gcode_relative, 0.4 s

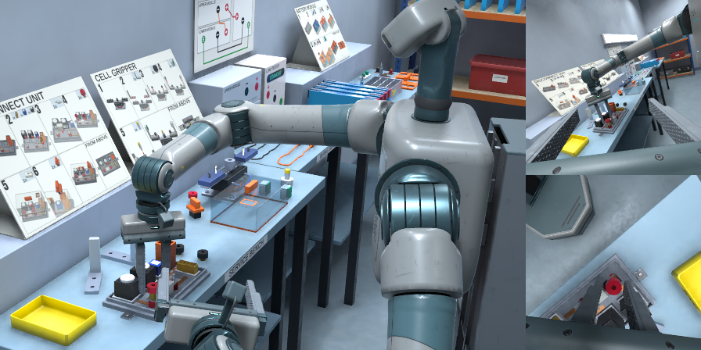R 588 -62 60, 1 0 -100, 90 44 0, 37. L 397 273 273, 26 -96 -7, -95 -25 -18, 128. Base. Camera 174 1310 868, 13 -93 -36, -99 -15 4

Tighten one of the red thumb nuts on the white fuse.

T1 G91 G1 X0.0 Y0.0 Z0.0 A-0.1 B0.0 C-11.3 S0.2
